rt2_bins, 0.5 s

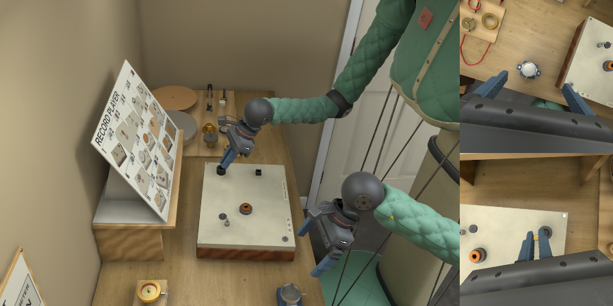R 664 -77 951, 47 7 -88, 16 -99 1, 10. L 515 342 1009, 42 0 -91, 0 -100 0, 110. Base. Camera 819 924 1790, -13 -77 -62, -99 14 4

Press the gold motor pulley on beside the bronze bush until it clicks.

0 144 224 131 129 129 155 255 128 128 128 128 128 128 0 128 128 128
